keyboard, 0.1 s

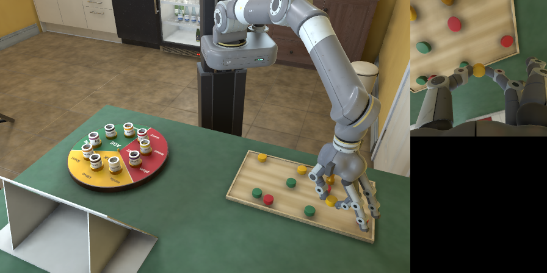R 340 676 613, 3 100 -4, 67 -5 -74, 21, tips 0 -23 175, 30 106 171, 0 22 178, -30 106 171. Base. Camera 769, 0 60 80, 100 1 0

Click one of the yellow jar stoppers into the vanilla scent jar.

> a22 r7 w6 x15 index 0 -2 0 ring 0 -2 1
